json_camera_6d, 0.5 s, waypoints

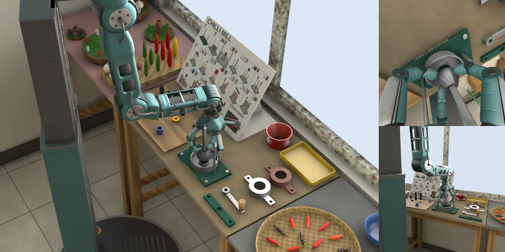R 57 91 2163, -15 90 41, -40 32 -86, 43, tips 0 -19 137, 30 17 142, -30 17 143. Base. Camera 1590, 0 -73 -68
{"arm": {"position": [0.057, 0.091, 2.163], "rotation": [0.904, 0.292, -0.313, -0.401, 0.322, -0.858], "gripper": 0.043, "thumb": [0.000, -0.019, 0.137], "index": [0.030, 0.017, 0.142], "middle": [-0.030, 0.017, 0.143]}, "base": [0.000, 0.000, 0.000]}

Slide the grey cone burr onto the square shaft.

{"arm": {"position": [0.057, 0.092, 2.164], "rotation": [0.905, 0.289, -0.313, -0.401, 0.332, -0.854], "gripper": 0.076, "thumb": [0.000, -0.047, 0.151], "index": [0.039, 0.022, 0.153], "middle": [-0.040, 0.023, 0.153]}, "base": [0.000, 0.000, 0.000]}
